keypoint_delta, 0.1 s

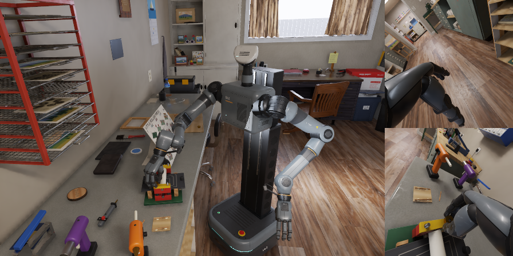R -198 704 942, 0 100 0, -58 0 -81, 16, tips 14 29 123, 25 59 124, 6 64 125, -13 40 61. L 389 935 869, 0 100 1, 18 -1 98, 96, tips 17 13 122, 29 -106 123, 6 -107 125, -18 -107 121. Base. Camera 1568, -2 41 91, 100 4 0

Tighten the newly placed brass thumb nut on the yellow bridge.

R499499501493500485503500515t506530488i499487495m500484493r500500498 L500500501500499499500499499
